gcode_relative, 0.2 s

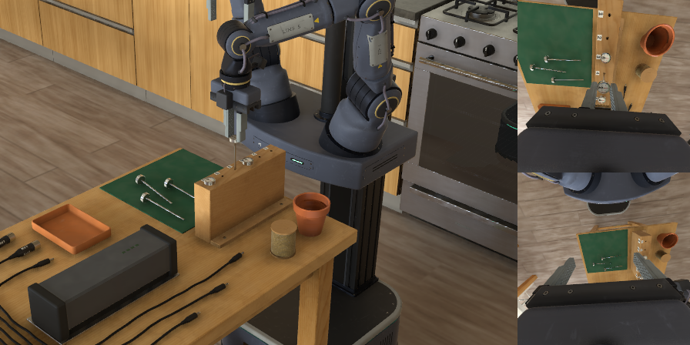R 301 -69 1221, 0 0 -100, 0 100 0, 110. L 480 126 1051, 0 0 -100, -2 100 0, 24. Camera 1716 1326 1928, -64 -59 -49, -68 73 2

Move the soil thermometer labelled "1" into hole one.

T2 G91 G1 X-0.1 Y-0.4 Z31.0 A0.0 B0.0 C0.0 S0.2
